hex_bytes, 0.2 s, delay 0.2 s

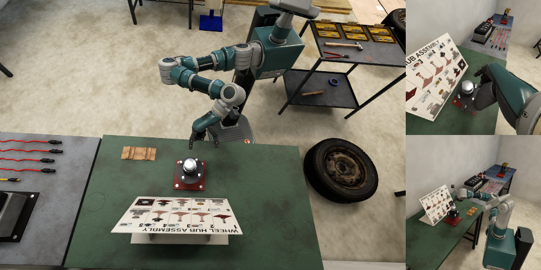R 47 677 300, 6 85 -53, -100 2 -8, 57, tips 15 -3 125, 15 95 126, 6 44 74, -10 40 66, -22 39 60. Base. Camera 964, 6 89 45, 100 -7 0

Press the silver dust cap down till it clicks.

80080080080080080068C800800800800800800800800800800800800800800800800800800
